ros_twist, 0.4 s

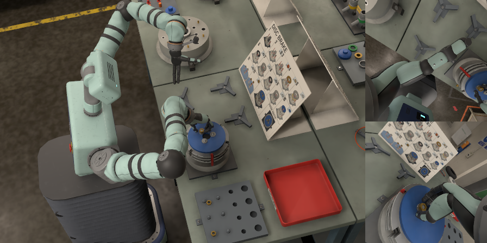R 457 -105 1030, 0 0 -100, 100 -7 0, 25, tips 13 20 104, 18 59 105, 4 58 105. L 419 112 1112, -21 -89 -41, 9 -44 89, 71, tips 101 -4 42, 19 -89 104, 4 -85 108. Base. Camera 246 -1158 2545, 8 59 -80, 97 -23 -7

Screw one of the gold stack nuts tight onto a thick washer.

right_twist: {linear: {x: 0.000, y: -0.001, z: 0.000}, angular: {x: 0.00, y: 0.00, z: -0.30}}
right_gripper: {position: 0.015}
right_thumb: {thumb_x: 0.000, thumb_y: 0.013, thumb_z: 0.000}
right_index: {index_x: 0.000, index_y: -0.013, index_z: 0.000}
right_middle: {middle_x: 0.000, middle_y: -0.010, middle_z: 0.000}
left_twist: {linear: {x: 0.000, y: 0.000, z: 0.000}, angular: {x: 0.00, y: 0.00, z: 0.00}}
left_gripper: {position: 0.071}
left_thumb: {thumb_x: 0.000, thumb_y: 0.000, thumb_z: 0.000}
left_index: {index_x: 0.000, index_y: 0.000, index_z: 0.000}
left_middle: {middle_x: 0.000, middle_y: 0.000, middle_z: 0.000}
cmd_vel: {linear: {x: 0.000, y: 0.000}, angular: {z: 0.000}}
